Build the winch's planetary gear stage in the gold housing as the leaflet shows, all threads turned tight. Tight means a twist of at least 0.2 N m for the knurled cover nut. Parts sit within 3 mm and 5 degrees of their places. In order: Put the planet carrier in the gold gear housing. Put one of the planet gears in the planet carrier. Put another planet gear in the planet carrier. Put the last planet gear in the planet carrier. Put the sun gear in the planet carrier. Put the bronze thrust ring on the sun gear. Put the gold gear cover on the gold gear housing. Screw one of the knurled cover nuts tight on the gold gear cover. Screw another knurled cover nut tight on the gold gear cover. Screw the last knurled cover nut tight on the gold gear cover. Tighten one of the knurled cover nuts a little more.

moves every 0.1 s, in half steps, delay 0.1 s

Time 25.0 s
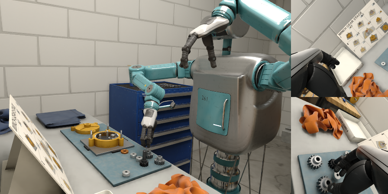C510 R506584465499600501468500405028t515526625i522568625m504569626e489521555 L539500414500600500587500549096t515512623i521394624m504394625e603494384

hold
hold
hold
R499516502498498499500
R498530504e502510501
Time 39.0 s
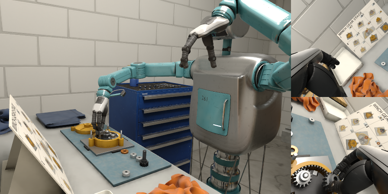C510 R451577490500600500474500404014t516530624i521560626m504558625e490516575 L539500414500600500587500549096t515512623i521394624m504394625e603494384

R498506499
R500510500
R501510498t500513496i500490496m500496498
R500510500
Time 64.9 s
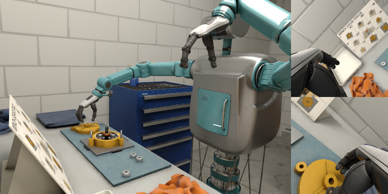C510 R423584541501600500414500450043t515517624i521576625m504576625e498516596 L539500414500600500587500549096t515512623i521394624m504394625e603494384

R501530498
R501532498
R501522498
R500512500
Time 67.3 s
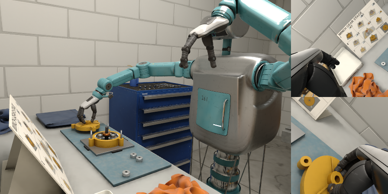C510 R423584541499600500414500448028t516525624i521567625m503568626e498516597 L539500414500600500587500549096t515512623i521394624m504394625e603494384

R515392483500482500500t502526491i500484495m501489496e503462508
R531412462500480500500e501472503
R550444435500478500500e496482494
R565474418500478500500e492492488
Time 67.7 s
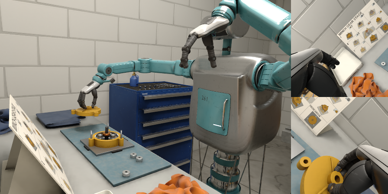C510 R426563537499600500422499438027t516525624i522567625m504568625e499509599 L539500414500600500587500549096t515512623i521394624m504394625e603494384

R570490411500478500500e491494482
R572498412500476500500e487496476
R572498412500476500500e485494471
R570498411501480498500e482494463
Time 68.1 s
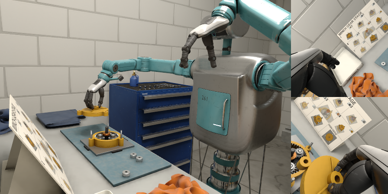C510 R440560518499600500433499425027t516525624i522567625m504568625e498508596 L539500414500600500587500549096t515512623i521394624m504394625e603494384

R569496413501482498500e482494458
R562506423498482499500e484498459
R550520439498486499500
R532530460500490500500
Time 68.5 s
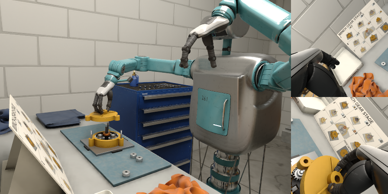C510 R454561500499600500445500417027t516525624i522567625m504568625e494507588 L539500414500600500587500549096t515512623i521394624m504394625e603494384

R516532481
R504524495
hold
hold
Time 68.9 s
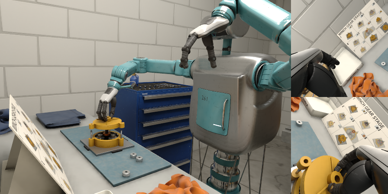C510 R458567495499600501449500414027t516525624i522567625m504568625e492509584 L539500414500600500587500549096t515512623i521394624m504394625e603494384

R500496500
hold
hold
R501498498500500504500
R499500497500498509500
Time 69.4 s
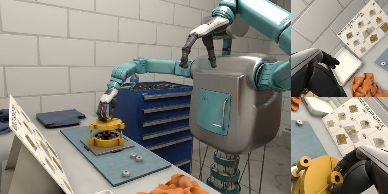C510 R458567495499600500448500414027t516525624i522567625m504568625e492509584 L539500414500600500587500549096t515512623i521394624m504394625e603494384

R501504498
R500506500
R500508500
R500508500
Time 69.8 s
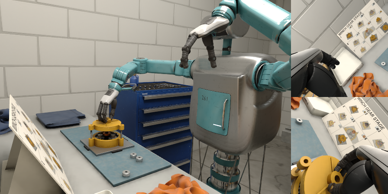C510 R458569495495600501449498414027t516525624i522567625m504568625e492510584 L539500414500600500587500549096t515512623i521394624m504394625e603494384

R500508500
R500508500t501525492m501488495
R500510500
R500508500
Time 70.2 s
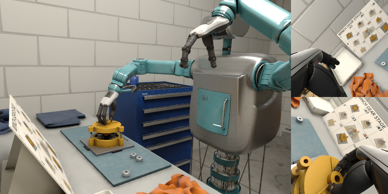C510 R458571495496600501449498414027t516525624i522567625m504568625e492511584 L539500414500600500587500549096t515512623i521394624m504394625e603494384

R502508501
R502508501
R500508500
R500508500
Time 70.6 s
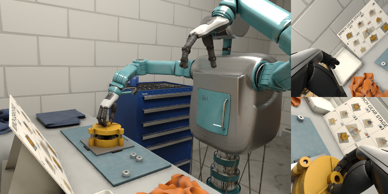C510 R458573495495600501449498414027t516525624i522566625m505568625e492512584 L539500414500600500587500549096t515512623i521394624m504394625e603494384

R500508500
R502508501
R500508500
R500508500
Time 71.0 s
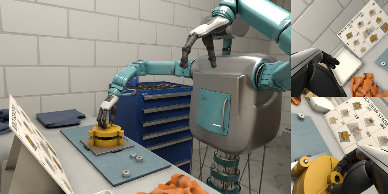C510 R458576495495600501449498414027t516525624i522566625m505568625e492513584 L539500414500600500587500549096t515512623i521394624m504394625e603494384

R500506500
R502506501
R502508501
R500508500
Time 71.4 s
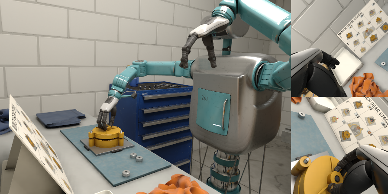C510 R458578495496600501449498414027t516525624i522566625m505568625e492514583 L539500414500600500587500549096t515512623i521394624m504394625e603494384

R500504500
hold
hold
hold
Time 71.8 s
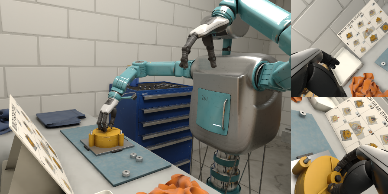C510 R458579495496600501449498414027t516525624i522566625m505568625e492515583 L539500414500600500587500549096t515512623i521394624m504394625e603494384

Rt500513497i499492498m500494498
R500496500t499500500i500499500m500499500
R500494500t500499500i500501500m500501500
R500492500t500499500i500502500m500502500
R500488500t500499500i500502500m500502500e500488500
R503482499t500498500i500503500m500503500
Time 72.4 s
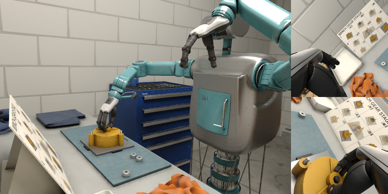C510 R458577495495600501449498414032t515522624i522569625m505570626e492513583 L539500414500600500587500549096t515512623i521394624m504394625e603493384

R511472490t500496500i500504500m500504500
R524466480t500497500i500504500
R546472457500498500500
R566484438499494497500i499502500
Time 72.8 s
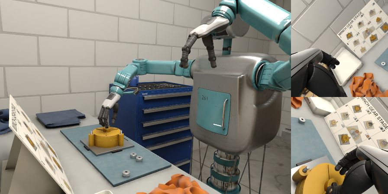C510 R462572492495600501449498414039t515519624i522573625m505574626e492511583 L539500414500600500587500549096t515512623i521394624m504394625e604493384

R578492426499494497500e487494443
R581496425499494497500e487494437
R583498426499492497500e490498431
R580506427500492496500
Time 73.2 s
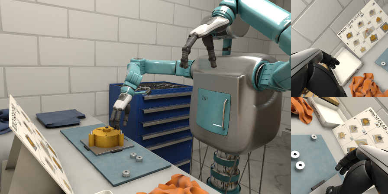C510 R478570476497600500453498412040t515519624i521574625m505574626e489510572 L540500414500600500587500549096t515512623i521394624m504394625e603494384

R569532437500494496500
R551558451499494497500
R528572473
R510572492498496499500
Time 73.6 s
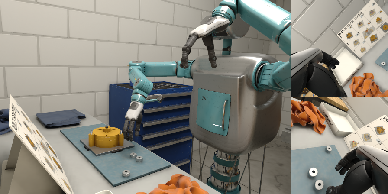C510 R491578464499600500458500409040t515519624i521574625m505574626e488515558 L540500414500600500587500549096t515512623i521394624m504394625e603494384

R503558499
R499540502e503516495
R500520500500500500500e502504496
hold
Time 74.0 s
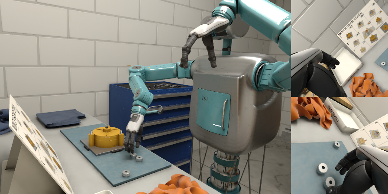C510 R491589463500600499459499409040t515519624i521574625m505574626e489522555 L539500414500600500587500549096t515512623i521394624m504394625e603494384

hold
hold
R497516501501500498500t500505500i500496500m500496499
R497530503503500499500
R499532502t500501500i501500500m500499500
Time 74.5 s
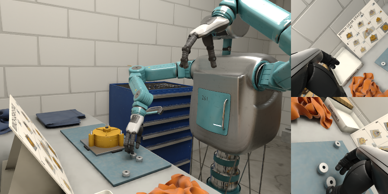C510 R491591463500600499459499409038t515520624i521573625m505573625e489522555 L540500414500600500587500549096t515512623i521394624m504394625e603494384

R502524501t500507499i500496500m500497500
R500512500t500501500i500499500m500499500
R500504500t500506499i500496499m500498499
Rt500498500i500501500m499500500
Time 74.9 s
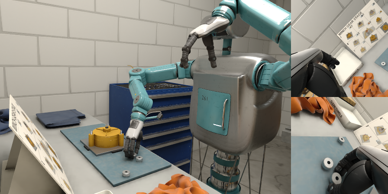C510 R491596464500600501459501409029t515526624i521569625m505570625e490525555 L539500414500600500587500549096t515512623i521394624m504394625e603494384

hold
Ri500501501m500501501
Rt500503500i500496500m500496500
Rm500495500
Ri500495500m500495500
Rt500503500i500496500m500495500
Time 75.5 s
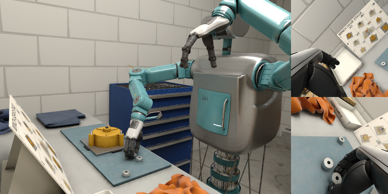C510 R491596464500600500459500409025t515527624i521567625m504567625e490525555 L539500414500600500587500549096t515512623i521394624m504394625e603494384

Ri500496500m500495500
Rt500498500i500501500m500498500
Rt500503499i500498499m500500499
Rt500508498i500496499m500499499
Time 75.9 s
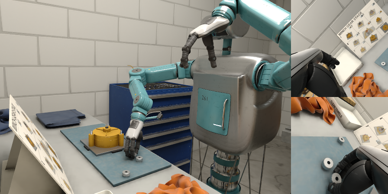C510 R491596464500600500459500409022t515526624i521565625m504563626e490525555 L539500414500600500587500549096t515512623i521394624m504394625e603494384

hold
Rt500506499
R500488500i499496499m500497499
R500468500t501506499i499495499
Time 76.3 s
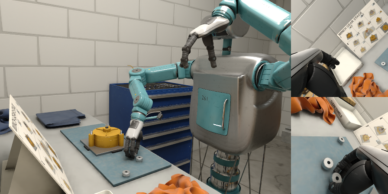C510 R491595464500600500459500409020t515528624i521564625m504563625e490525555 L539500414500600500587500549096t515512623i521394624m504394625e603494384

R500440500500496500500
R497416501500492500500e492444512
R489410515500488500500e493438525
R473416538500484500500t500508498e496444551
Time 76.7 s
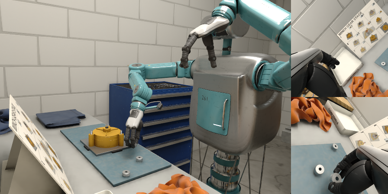C510 R491582464500600500462500407020t515528624i521563625m504563625e489519556 L539500414500600500587500549096t515512623i521394624m504394625e603494384

R459438560500484500500t500509498i500494498e500460571
R448466575501484498500t501510498m501497499e506476582
R447490577501486498500e509492575
R452498570500490500500i500494498e512498565
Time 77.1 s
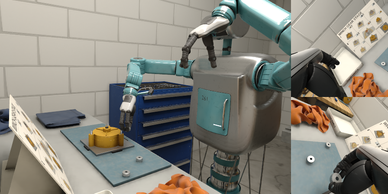C510 R482571477500600500473500404020t515528624i521563625m504563625e489510570 L539500414500600500587500549096t515512623i521394624m504394625e603494384

R465508552500492500500
R479518530
R491520514
hold
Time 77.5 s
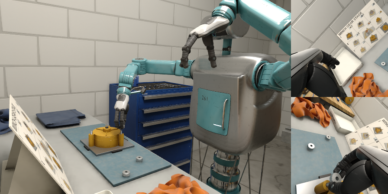C510 R476573487501600500478500403020t515528624i521563625m504563625e491511580 L539500414500600500587500549096t515512623i521394624m504394625e603494384

R499502502
hold
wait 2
R498502499
R499504497502498501500
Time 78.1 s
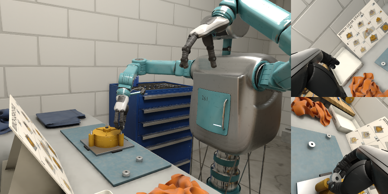C510 R476574487500600500478500403019t515528624i521563625m504563625e491511581 L539500414500600500587500549096t515512623i521394624m504394625e603494384

R499508497
R500508500500500500500
R499508502
R500510500
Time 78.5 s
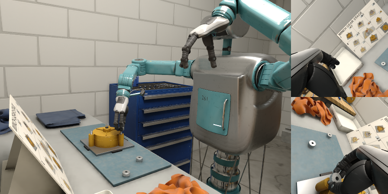C510 R475575487500600501478501402019t515528624i521563625m504563625e491512580 L539500414500600500587500549096t515512623i521394624m504394625e603494384

R500510500
R500510500
R500510500
R500508500
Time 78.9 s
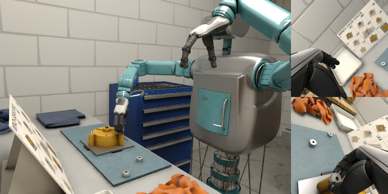C510 R475578487500600501478501402020t516528624i521563625m504563625e491513580 L540500414500600500587500549096t515512623i521394624m504394625e603494384

R500504500
hold
hold
R488502497t501505499i500497500m500499500
R478502496t500501500i500500501m500499500
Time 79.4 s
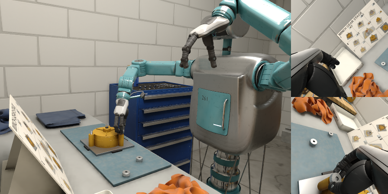C510 R475578487500600501478501402019t516528624i521563625m504563625e491513580 L540500414500600500587500549096t515512623i521394624m504394625e603494384

R469502495499500502500t499500500i500501500m500502500
R476502491t498500499i500502499m500503500
R520502485m500503500
R560500484m500502500
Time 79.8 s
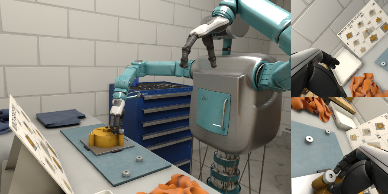C510 R471579486500600500478500402023t516526625i522564625m504564625e491514578 L539500414500600500587500549096t515512623i521394624m504394625e603494384

R564500505t503502500e503492512
R534500527t505506500
R474500537t501503500i500501500m500502500
R432502528
